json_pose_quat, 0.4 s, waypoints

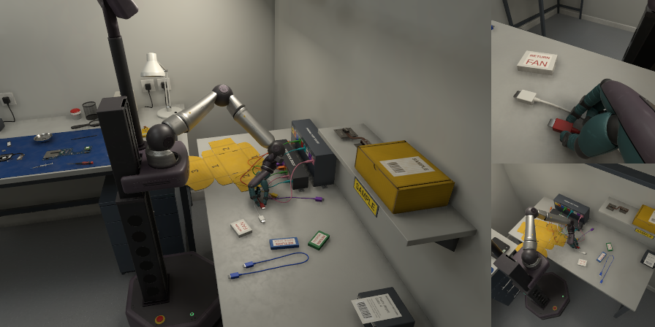R 439 -155 865, 6 -50 -86, -99 -12 0, 4, tips 16 32 124, 16 58 126, 7 43 71, -10 40 64, -21 39 58. Base. Camera 202 -1346 1819, 13 84 -53, 98 -17 -4
{"arm": {"position": [0.439, -0.155, 0.865], "rotation": [0.173, 0.723, -0.640, 0.195], "gripper": 0.004, "thumb": [0.016, 0.032, 0.124], "index": [0.016, 0.058, 0.126], "middle": [0.007, 0.043, 0.071], "ring": [-0.010, 0.040, 0.064], "little": [-0.021, 0.039, 0.058]}, "base": [0.000, 0.000, 0.000]}

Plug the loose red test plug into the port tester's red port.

{"arm": {"position": [0.438, -0.155, 0.877], "gripper": 0.000, "thumb": [0.016, 0.042, 0.122], "index": [0.017, 0.048, 0.123], "middle": [0.007, 0.043, 0.067], "ring": [-0.010, 0.040, 0.059], "little": [-0.021, 0.039, 0.055]}}
